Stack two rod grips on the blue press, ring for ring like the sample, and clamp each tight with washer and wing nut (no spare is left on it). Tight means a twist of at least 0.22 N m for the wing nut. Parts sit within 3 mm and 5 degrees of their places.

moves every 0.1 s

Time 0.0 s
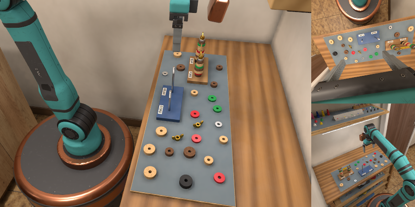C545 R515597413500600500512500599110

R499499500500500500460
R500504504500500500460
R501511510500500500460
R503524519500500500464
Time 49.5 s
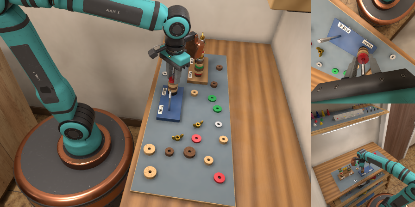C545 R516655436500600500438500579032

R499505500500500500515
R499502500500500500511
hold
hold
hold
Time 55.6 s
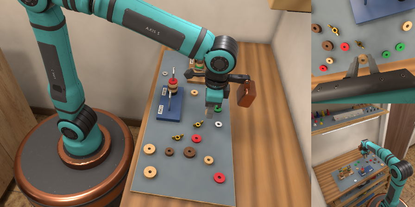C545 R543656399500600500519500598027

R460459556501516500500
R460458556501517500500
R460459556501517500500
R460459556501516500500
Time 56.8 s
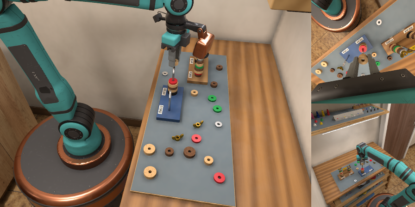C545 R516635437500600500553500585027

R499502501
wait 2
R499500500
R499501500
R499504500
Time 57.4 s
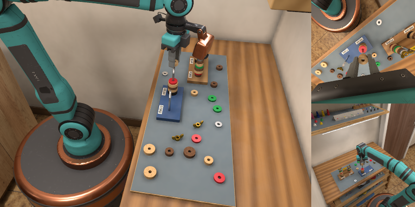C545 R516636437500600500553500585027

R499505500
R499507500
R499506500
R499505500
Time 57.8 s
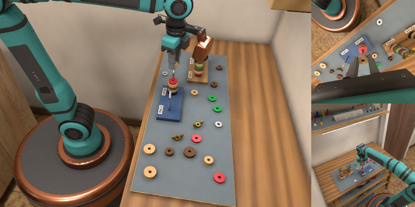C545 R516638437500600500553500585027

hold
hold
hold
hold
R499509500
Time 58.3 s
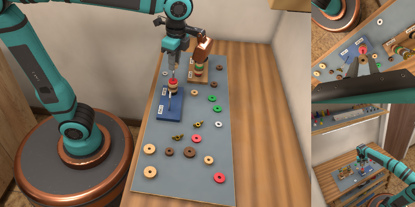C545 R516639437500600500553500585027

R499520500
R499533500
R500538500
R499534500
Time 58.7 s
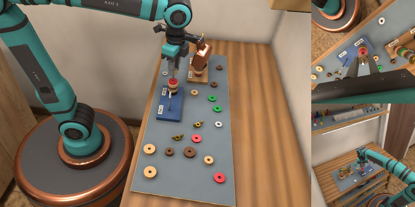C545 R516647437500600500553500585027

R499525500
R499515500
R499508500500500500514
R499503500500500500511
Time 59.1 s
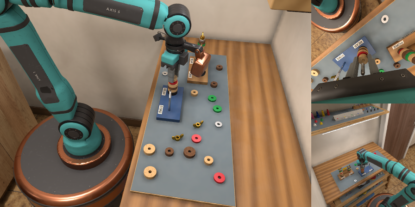C545 R516654437500600500553500585027

hold
hold
R499499500
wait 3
R499488500
R499476500
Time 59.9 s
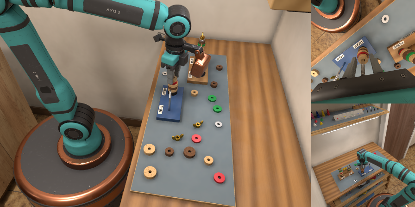C545 R516654437500600500553500585038

R501457500
R505446500
R518449501
R531465502500500500505
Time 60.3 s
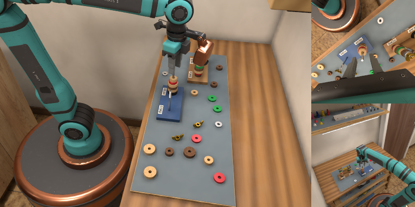C545 R517640437500600500553500585038

R542498503
R545528503500500500497
R542551503
R536561502
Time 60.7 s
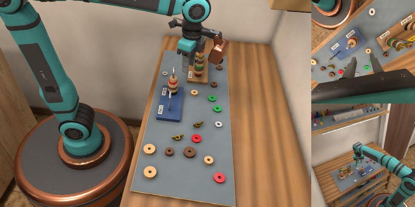C545 R531643438500600500553500585040

R526560502
R517555501
R508543501
R503531500
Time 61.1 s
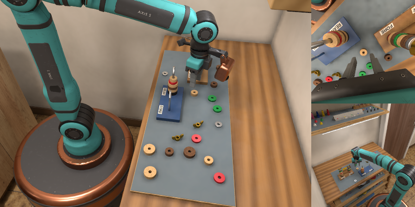C545 R538661438500600500553500585040

R500518500
hold
hold
hold
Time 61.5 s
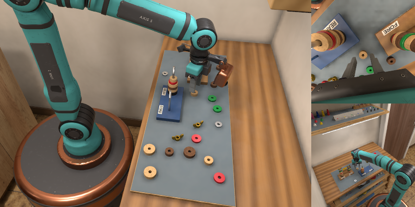C545 R538666438500600500553500585040

hold
R500507500
R500515500
R500520500
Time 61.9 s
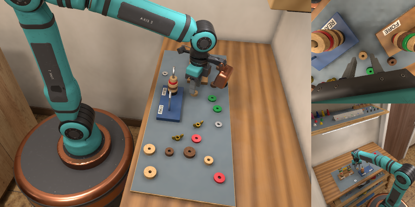C545 R538668438500600500553500585040

R499519500
R499514500
R499509500
hold
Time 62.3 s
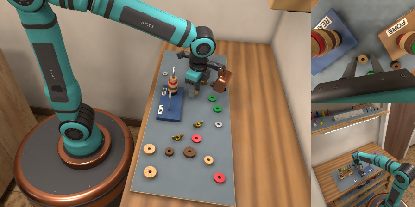C545 R538673438500600500553500585040

hold
hold
R499499500500500500479
hold
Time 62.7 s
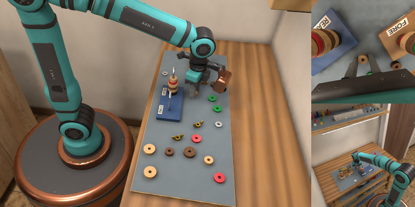C545 R538673438500600500553500585026

hold
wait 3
R499490500500500500490
R498479500
R496463500
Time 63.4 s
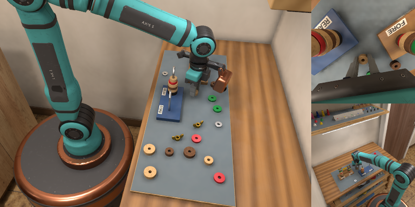C545 R538671438500600500553500585026

R492451499
R485443499
R478438498
R470438498
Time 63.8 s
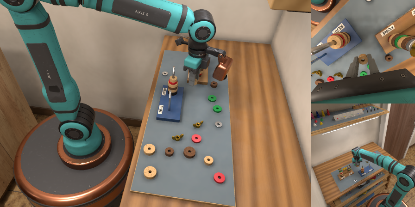C545 R535656438500600500553500585026

R464439498
R461443498
R460448498
R463464498
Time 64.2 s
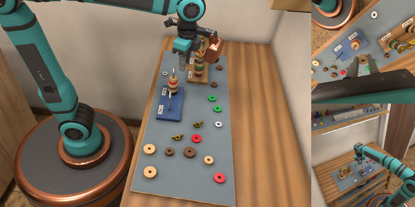C545 R524638437500600500553500585026

R469481498
R479498499
R489507500
R495508500
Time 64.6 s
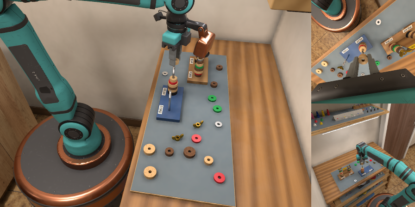C545 R516634437500600500553500585026

hold
hold
R499499500
hold
hold
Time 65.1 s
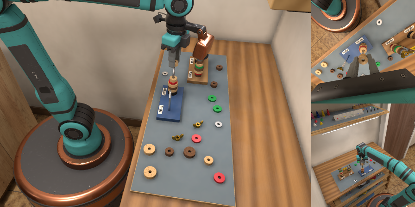C545 R516636437500600500553500585026

R499500500
R499502500
R499504500
R499506500
R499507500
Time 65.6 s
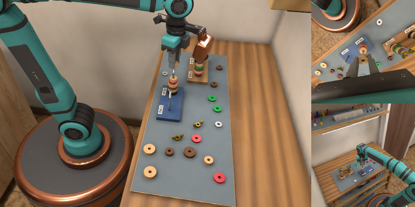C545 R516637437500600500553500585026

R499506500
hold
hold
hold
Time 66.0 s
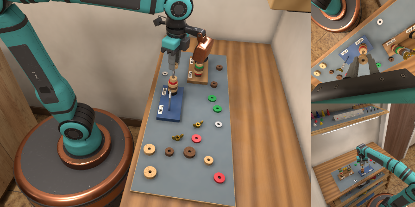C545 R516639437500600500553500585026

hold
R499508500
R499516500
R499526500
R499530500
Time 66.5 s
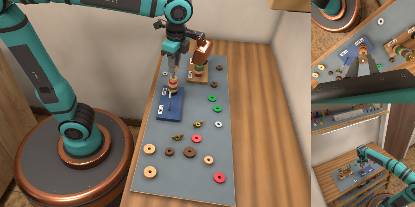C545 R516643437500600500553500585026

R499526500
R499520500
R499511500
R499506500500500499515
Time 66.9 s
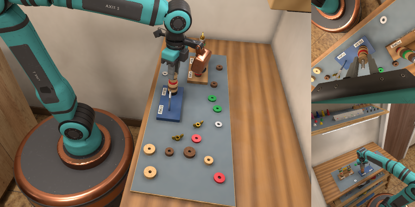C545 R516650437500600500553500585026

R499502500500500500512
hold
hold
hold
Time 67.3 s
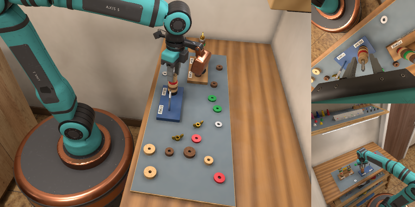C545 R516651437500600500553500585038

hold
R501490500
R506483500
R522489497500501499500
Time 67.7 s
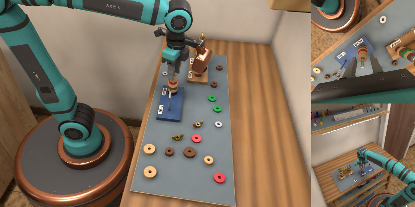C545 R517648437500600500553500585038

R540503494500502499500
R557518492500503500500
R566526490500504500507
R569528490500505500500
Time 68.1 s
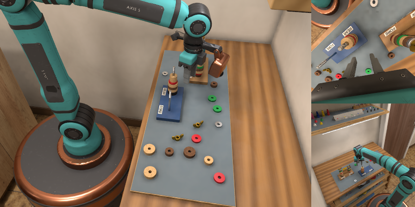C545 R534653434500600500556500583045

R567528490500505500500
R560526491500505499500
R549525493
R532522495
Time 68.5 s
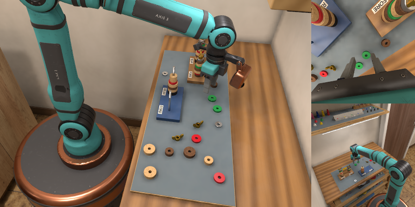C545 R552661431500600500560500580045

R517519497
R506513499
hold
hold
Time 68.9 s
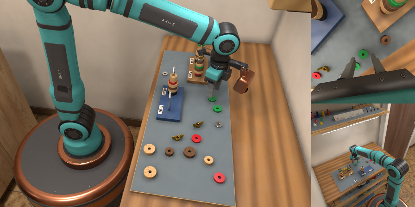C545 R555666431500600500560500580045

hold
hold
R499507500
R499515500
R499520500
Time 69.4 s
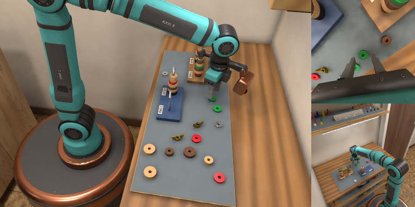C545 R555668431500600500560500580045

R499519500
R499513500
R499508500
hold
